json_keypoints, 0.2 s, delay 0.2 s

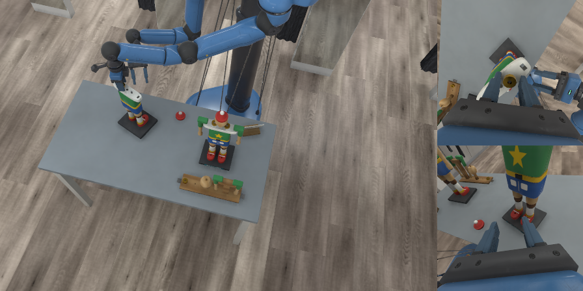R 491 -204 183, 49 67 -56, 81 -59 0, 50. L 616 -160 321, -1 0 -100, -73 -68 1, 38. Base. Camera 1070 760 1637, -36 -27 -89, -68 74 5
{"right": {"points": [432.0, -284.4, 249.9, 462.8, -183.2, 183.3, 519.3, -224.8, 183.2]}, "left": {"points": [616.8, -159.7, 440.6, 594.6, -179.7, 320.7, 637.3, -140.1, 320.4]}, "base": [0.0, 0.0, 0.000]}

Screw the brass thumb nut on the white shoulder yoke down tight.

{"left": {"points": [616.8, -159.7, 440.8, 608.5, -166.8, 320.9, 623.4, -153.0, 320.8]}, "base": [0.0, 0.1, 0.000]}
